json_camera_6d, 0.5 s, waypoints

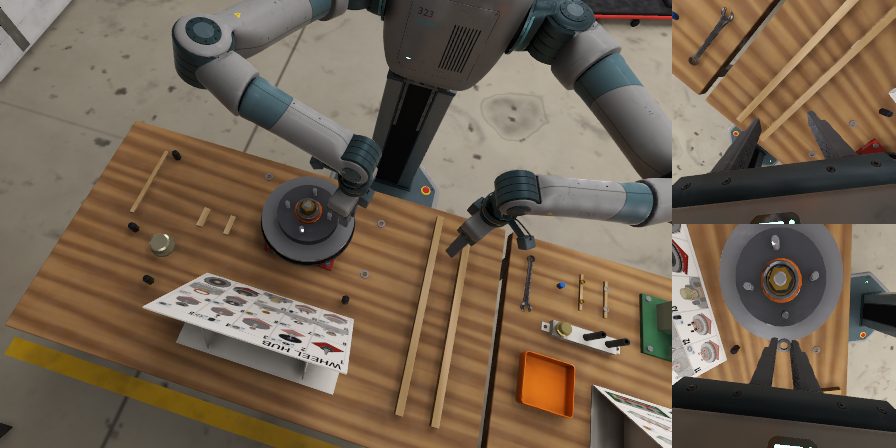R 28 -18 948, -6 40 92, 54 -76 36, 22. L 317 44 946, -6 39 92, -80 53 -28, 80. Base. Camera 1044, 6 -39 -92
{"right": {"position": [0.028, -0.018, 0.948], "rotation": [-0.842, -0.512, 0.170, 0.537, -0.762, 0.362], "gripper": 0.022}, "left": {"position": [0.317, 0.044, 0.946], "rotation": [0.592, 0.755, -0.282, -0.804, 0.525, -0.280], "gripper": 0.080}, "base": [0.000, 0.000, 0.000]}

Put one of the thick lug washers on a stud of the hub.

{"right": {"position": [-0.016, -0.034, 0.966], "rotation": [-0.884, -0.448, 0.131, 0.463, -0.803, 0.374], "gripper": 0.000}, "left": {"position": [0.317, 0.044, 0.946], "rotation": [0.592, 0.754, -0.284, -0.804, 0.526, -0.278], "gripper": 0.080}, "base": [0.000, 0.000, 0.000]}
